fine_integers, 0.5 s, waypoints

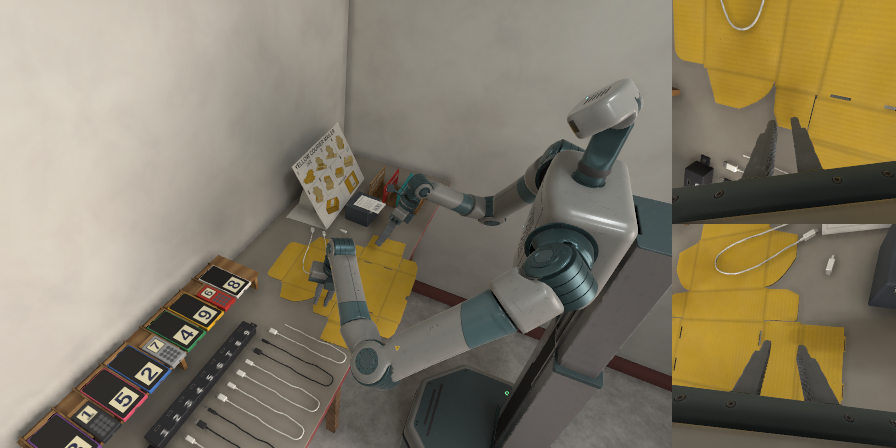R 559 -185 65, 36 31 -88, 1 -94 -33, 40. L 638 165 51, 24 2 -97, -90 -36 -23, 22. Base. Camera 253 928 1096, 31 -70 -64, -91 -42 2
55950,-18467,6451,-27600,810,-5183,4000,63812,16472,5056,-24589,16799,-2844,2200,0,0,0

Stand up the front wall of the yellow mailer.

43597,-14594,7296,-21674,2521,-4484,4000,68495,10866,5877,-28968,9174,-3242,2200,-3,9,-3
